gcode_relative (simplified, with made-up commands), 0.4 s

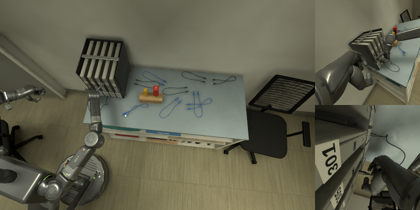R 703 -25 144, 27 91 -30, -1 -31 -95, 12, tips 17 28 107, 17 66 107, 6 44 75, -10 41 66, -21 39 59. L 511 107 360, 17 -32 -93, -89 36 -28, 12, tips 17 -28 107, 18 -66 108, 6 -44 75, -10 -40 66, -22 -39 60. Base. Camera 336 -721 1354, 34 11 -93, 32 -95 1

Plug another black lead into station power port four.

T1 G91 G1 X-26.0 Y-35.4 Z9.7 A-1.9 B-2.4 C2.9 S11.9
T2 G91 G1 X-0.1 Y0.5 Z0.7 A0.3 B-0.2 C0.0 S11.7
